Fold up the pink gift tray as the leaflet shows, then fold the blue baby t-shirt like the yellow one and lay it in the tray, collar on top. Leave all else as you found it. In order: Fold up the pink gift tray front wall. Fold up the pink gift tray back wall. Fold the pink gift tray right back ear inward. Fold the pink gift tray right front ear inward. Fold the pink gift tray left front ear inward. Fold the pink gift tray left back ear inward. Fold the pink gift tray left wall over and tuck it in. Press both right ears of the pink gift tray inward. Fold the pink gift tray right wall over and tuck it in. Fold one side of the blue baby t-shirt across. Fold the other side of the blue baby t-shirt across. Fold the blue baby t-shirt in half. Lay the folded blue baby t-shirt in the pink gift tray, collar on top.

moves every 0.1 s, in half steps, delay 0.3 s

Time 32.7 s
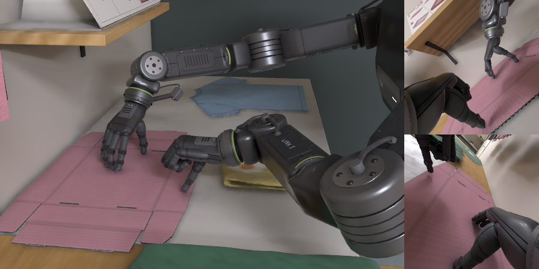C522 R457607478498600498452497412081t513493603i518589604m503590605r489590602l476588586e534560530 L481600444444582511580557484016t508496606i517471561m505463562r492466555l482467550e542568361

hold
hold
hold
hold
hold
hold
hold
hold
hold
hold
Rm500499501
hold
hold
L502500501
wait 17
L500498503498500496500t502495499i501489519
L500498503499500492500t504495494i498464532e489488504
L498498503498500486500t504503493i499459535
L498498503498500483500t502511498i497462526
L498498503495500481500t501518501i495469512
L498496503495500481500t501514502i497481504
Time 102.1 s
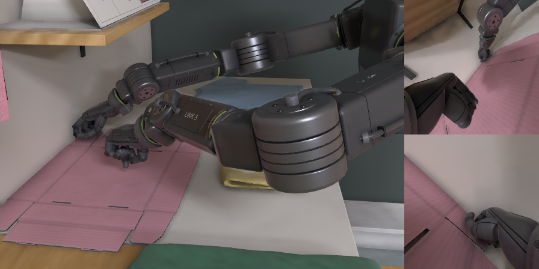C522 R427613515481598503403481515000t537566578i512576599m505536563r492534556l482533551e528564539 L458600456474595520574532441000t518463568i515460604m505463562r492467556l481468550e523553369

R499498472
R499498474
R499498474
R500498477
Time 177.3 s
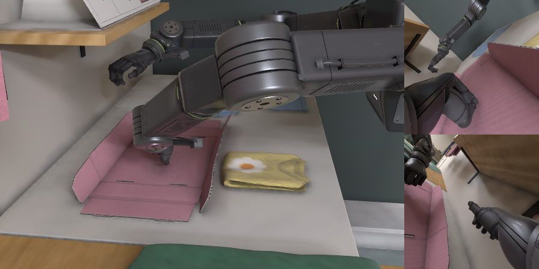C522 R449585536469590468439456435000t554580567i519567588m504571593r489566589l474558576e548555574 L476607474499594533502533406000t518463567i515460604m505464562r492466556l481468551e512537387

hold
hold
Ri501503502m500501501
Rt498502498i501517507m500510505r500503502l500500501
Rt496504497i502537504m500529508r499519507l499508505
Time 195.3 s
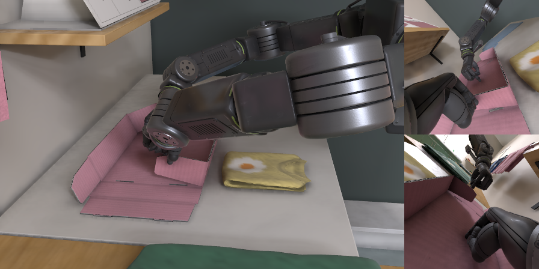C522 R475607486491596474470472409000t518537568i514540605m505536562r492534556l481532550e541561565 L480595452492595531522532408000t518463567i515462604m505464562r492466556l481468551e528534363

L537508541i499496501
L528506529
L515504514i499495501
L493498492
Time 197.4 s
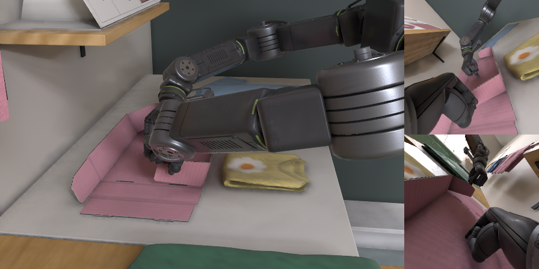C522 R475607486491596473470472409000t518537568i514540605m505536562r492534556l481532550e541561565 L481596440492595531522532408000t518463567i514460605m505464562r492466556l481468551e536538354

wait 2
L482496497500494500500
L465492493500486500500
L449490491500480500500
L439488491500476500500
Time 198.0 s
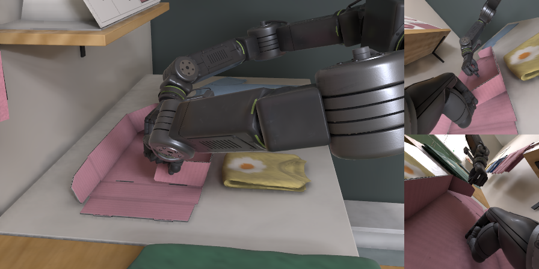C522 R475607486491596473470472409000t518537568i514540605m505536562r492534556l481532550e541561565 L480596440492595531523532408000t518463567i514460605m505464562r492466556l481468551e536538355

L430488492500472500500
L425486496500470500500
L420486497500470503500
L416488501500472503500
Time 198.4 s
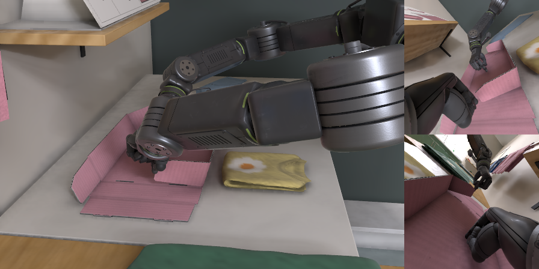C522 R475607486491596473470472409000t518537568i514540605m505536562r492534556l481532550e541561565 L469594438488595530536532413000t518463567i514460605m505464562r492466556l481468551e533536357

L412488503499474502500
L410488507499476502500
L410492509499478502500
L410496512500478503500
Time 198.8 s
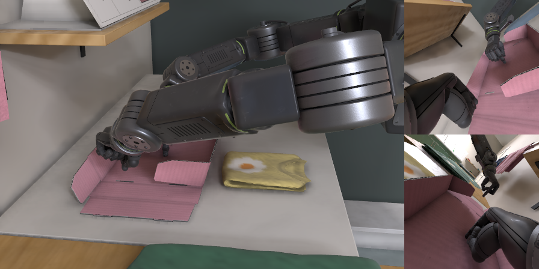C522 R475607486491596474470472409000t518537568i514540605m505536562r492534556l481532550e541561565 L455592438483595528549532419000t518463567i514460605m505464562r492466556l481468551e528534363

L409504514502480501500
Ri499504501 L411514515502482501500
L430524512499486502500
L454534510499490502500
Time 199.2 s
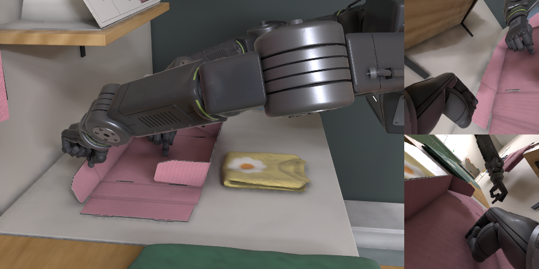C522 R475607486491596474470472409000t518537568i514540605m505536562r492534556l481532550e541561565 L441592439481595526558532425000t518463567i514460605m505464562r492466556l481468551e520534372

L480544510
Ri499505501 L497550510
L516536502
L529514492
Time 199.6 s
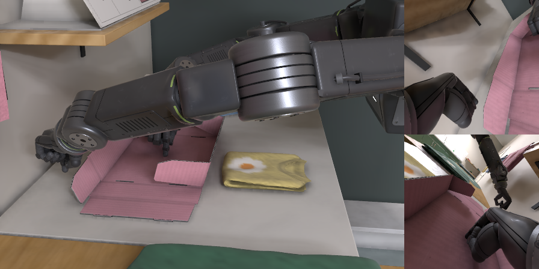C522 R475607486491596474470472409000t518537568i514540604m505536562r492534556l481532550e541561565 L432598442479595525562532429000t518463567i514460605m505464562r492466556l481468551e515539379

L542494484500502500500
L548490484500508500500
L551484486500514500500
L553484493500518500500
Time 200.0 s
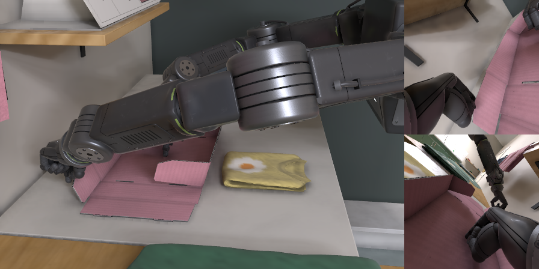C522 R475607486491596473470472409000t518537568i515540604m505536562r492534556l481532550e541561565 L435601441479595524562532429000t518462567i514460605m505464562r492466556l481468551e517539377

L554482501500520500500
L556482510500520500500
L553482516501520498500
L552484524501520498500
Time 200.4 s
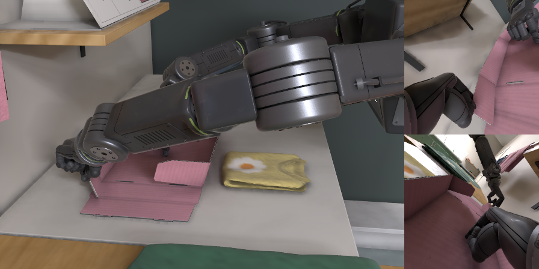C522 R475607486491596473470472409000t518537568i515540604m505536562r492534556l481532550e541561565 L444598439480595526556533424000t518463567i514459605m505464562r492466556l481468551e521537370

Ri499506501 L547486531501520498500
L542486537500520500500
L536488545500520500500
L531490549500520500500i500501500
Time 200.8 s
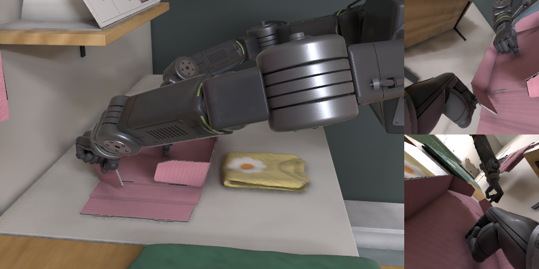C522 R475607486491596474470472409000t518537568i515540604m505536562r492534556l481532550e541561565 L453595443484594529546533417000t518463567i514460605m505464562r492466556l481468551e523536367

Ri499506501 L524494554500520500500
Ri499507501 L518496556500520500500
Ri499507501 L511498558500518500500
L505502559500516500500
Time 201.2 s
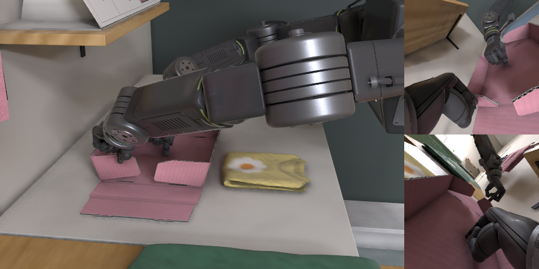C522 R475607486491596474470472409000t518537568i515540604m505536562r492534556l481532550e541561565 L458594450487594530537533413000t518463567i515461604m505464562r492466556l481468551e522536369

Ri498507501 L498504559
Ri498508501 L492508557i500498501
L484510553
Ri498509502 L481510551
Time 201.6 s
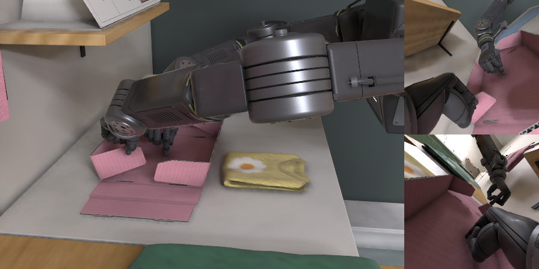C522 R475607486491596474470472409000t518537568i514540604m505536562r492534556l481532550e541561565 L459594461490595531529532410000t518463567i515461604m505464562r492466556l481468551e518537375

L485508536500500500500i499498501
Ri498509502 L493504515
Ri498510502 L508496486
L517490461
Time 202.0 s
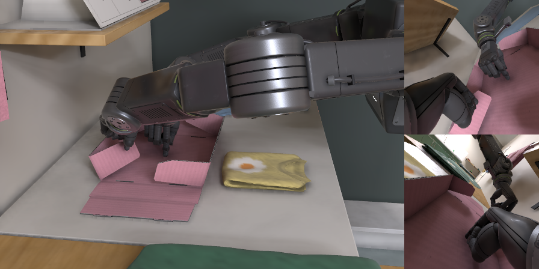C522 R475607486491596474470472409000t518537568i514541605m505536562r492534556l481532550e541561565 L456596468490595531528532410000t518463567i515460605m505464562r492466556l481468551e514538383

L519488442
R501508498 L516488429
Ri498510502 L507492425i500499500
L497496422
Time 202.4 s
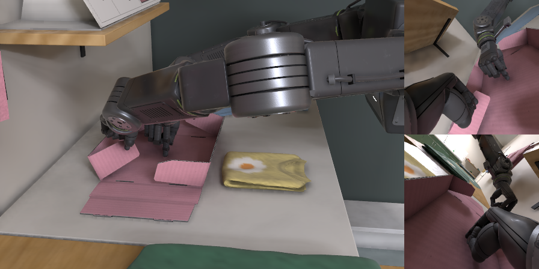C522 R475607486491596473470472409000t518537568i514541605m505536562r492534556l481532550e541561565 L458595463490595531529532410000t518463567i514460604m505464562r492466556l481468551e516537379

L479504419
Ri498510502 L466508419i500499501
Ri498512502 L472508441i500499500
L483506467
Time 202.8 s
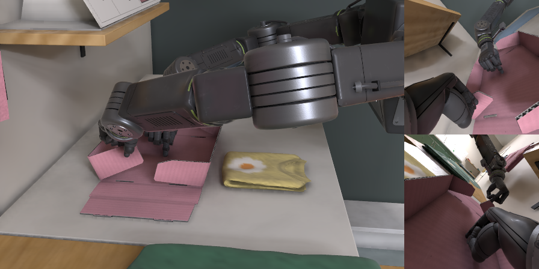C522 R475607486491596473470472409000t518537568i514541605m505536562r492534556l481532550e541561565 L457594451490595531528533410000t518463567i515461604m505464562r492466556l481468551e521539371

Li500499500
Ri498508501 L500500497i500501500
hold
Ri499506501 Li500501500
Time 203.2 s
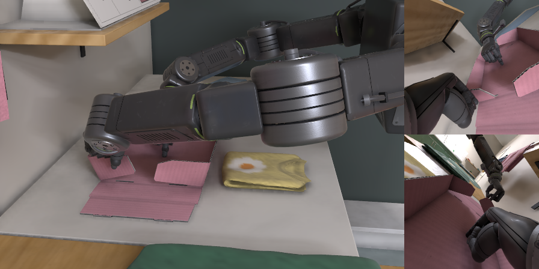C522 R475607486491596473470472409000t518537568i514545606m505536562r492534556l481532550e541561565 L454595444490595531528532410000t518463567i515461604m505464562r492466556l481468551e522541369

R501502498 L502496494i500499500
R501494498500502500500i499506500 L505494484503502500500
R500484497499502502500i499505500 L509490472504504501500
R501472496496504502500 L512488464504506501500
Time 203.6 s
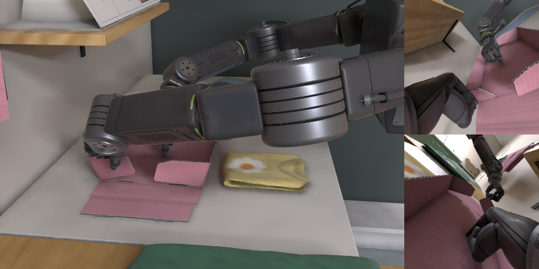C522 R475607486491596473469472409000t518537568i514545606m505536562r492534556l481532550e541561565 L454595443490595531528532410000t518463567i515461604m505464562r492466556l481468551e522541369

R501464496496504502500i500499500 L516488459506508502500
R502464494496504502500i501496499 L519488459506508502500i500499501
R498466493496506502500i501495499 L520490460506510502500
R497468490493506502500 L523492463507512500500
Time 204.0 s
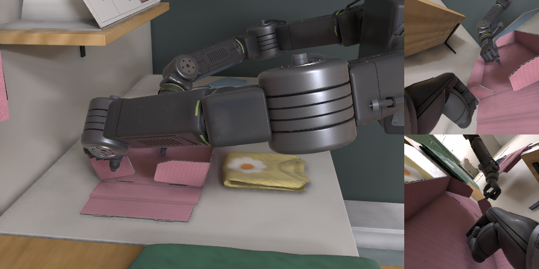C522 R474604485490596472468471410000t518537568i514545606m505536562r492534556l481532550e541559566 L455593438490594533526535410000t518463567i515462604m505464562r492466556l481468551e525542365

R496470489493506502500 L527492465509516502500i499498501
R497472488492508504500 L529494465512518501500
R497474485489510504500 L531494466512520501500
R496478482488510506500 L533494467512520501500
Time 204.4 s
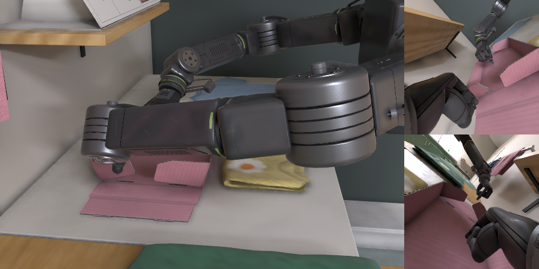C522 R474598484488594469465467412000t518537568i515540604m505536562r492534556l481532550e541558567 L459592431492592539518539410000t518463567i515460605m505464562r492466556l481468551e528543361

R494480478488510506500 L535494471512518501500
R493482477488510506500 L535496474512518501500
R493484477491510506500e490494490 L536496479510518500500
R493486477491510506500e490492490 L535498481510518500500
